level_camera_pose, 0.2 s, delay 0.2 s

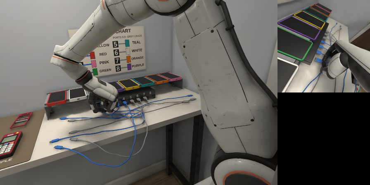R -183 327 631, -20 97 14, 93 15 33, 0, tips 23 59 155, 27 76 158, 9 64 87, -14 62 79, -32 60 71. Base. Camera 343, -2 36 93, 100 7 0
R454582408480597514593515533000t500500500i500500500m500500500r500500500l500500500 B500500500

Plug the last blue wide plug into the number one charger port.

R454581409488598518594505533000t503512494i502488493l500500501
